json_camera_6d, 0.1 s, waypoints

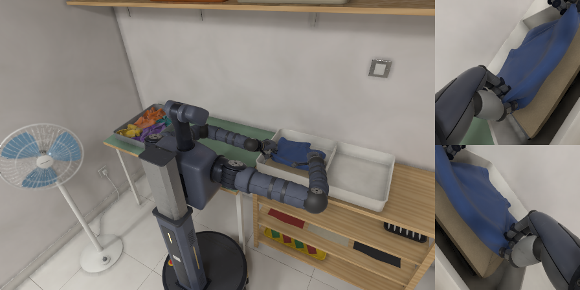R 511 115 1498, 28 57 78, 9 -82 57, 1, tips 15 37 124, 21 54 125, 4 52 125, -12 47 122, -27 50 110. L 321 56 1606, 27 57 78, -79 59 -15, 3, tips 19 -38 124, 21 -57 126, 4 -54 126, -13 -49 122, -27 -51 109. Base. Camera 1880, -9 -79 -60
{"right": {"position": [0.511, 0.115, 1.498], "rotation": [-0.957, 0.086, 0.276, 0.090, -0.819, 0.566], "gripper": 0.001, "thumb": [0.015, 0.037, 0.124], "index": [0.021, 0.054, 0.125], "middle": [0.004, 0.052, 0.125], "ring": [-0.012, 0.047, 0.122], "little": [-0.027, 0.050, 0.110]}, "left": {"position": [0.321, 0.056, 1.606], "rotation": [0.546, 0.574, -0.611, -0.792, 0.591, -0.152], "gripper": 0.003, "thumb": [0.019, -0.038, 0.124], "index": [0.021, -0.057, 0.126], "middle": [0.004, -0.054, 0.126], "ring": [-0.013, -0.049, 0.122], "little": [-0.027, -0.051, 0.109]}, "base": [0.000, 0.000, 0.000]}

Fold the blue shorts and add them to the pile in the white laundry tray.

{"right": {"position": [0.501, 0.128, 1.492], "rotation": [-0.969, 0.050, 0.241, 0.124, -0.749, 0.651], "gripper": 0.000, "thumb": [0.016, 0.050, 0.119], "index": [0.021, 0.047, 0.123], "middle": [0.004, 0.049, 0.124], "ring": [-0.012, 0.047, 0.122], "little": [-0.027, 0.051, 0.109]}, "left": {"position": [0.313, 0.071, 1.600], "rotation": [0.527, 0.548, -0.649, -0.824, 0.517, -0.233], "gripper": 0.000, "thumb": [0.017, -0.053, 0.119], "index": [0.020, -0.045, 0.122], "middle": [0.004, -0.051, 0.123], "ring": [-0.013, -0.049, 0.122], "little": [-0.027, -0.051, 0.109]}, "base": [0.000, 0.000, 0.000]}
